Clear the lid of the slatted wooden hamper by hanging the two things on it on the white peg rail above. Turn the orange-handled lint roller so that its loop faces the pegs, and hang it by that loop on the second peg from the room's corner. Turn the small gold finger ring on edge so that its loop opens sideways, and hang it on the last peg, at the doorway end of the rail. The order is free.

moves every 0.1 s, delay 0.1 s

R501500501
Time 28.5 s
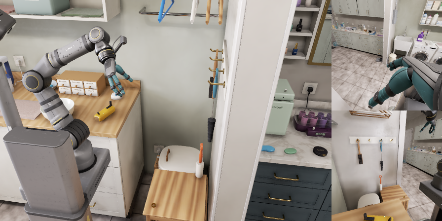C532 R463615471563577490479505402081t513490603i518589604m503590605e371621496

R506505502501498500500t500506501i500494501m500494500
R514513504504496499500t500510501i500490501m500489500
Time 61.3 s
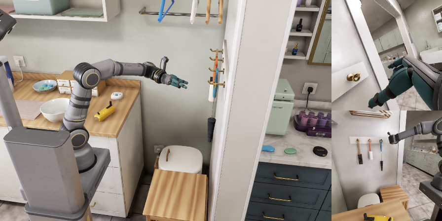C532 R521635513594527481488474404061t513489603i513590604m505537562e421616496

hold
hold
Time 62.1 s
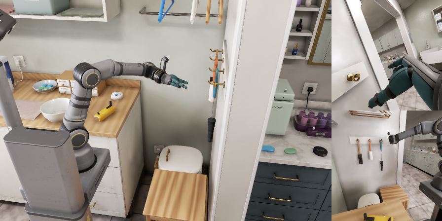C532 R521635513594527481488474404061t513489603i513590604m505537562e421616496

hold
hold
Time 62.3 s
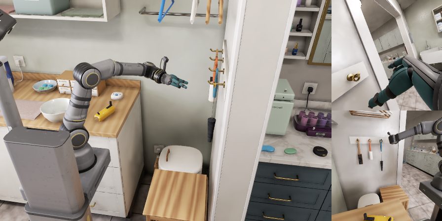C532 R521635513594527481488474404061t513489603i513590604m505537562e421616496

hold
hold
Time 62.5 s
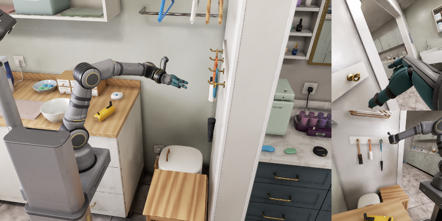C532 R521635513594527481488474404061t513489603i513590604m505537562e421616496

done
